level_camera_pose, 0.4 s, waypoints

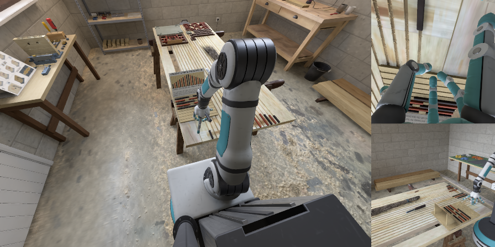R 111 728 528, 3 100 4, -86 0 50, 20, tips 0 -18 147, 111 -36 130, 10 14 147, -11 15 147, -109 -35 133. Base. Head -15 56. Camera 1538, 0 83 56, 100 0 0
R528682382503600504414500550020t500500500i500500500m500500500r500500500l500500500 B500500500 E500500

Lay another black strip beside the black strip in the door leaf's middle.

R517680397502600502443499582020i502500498l496499496 E501500
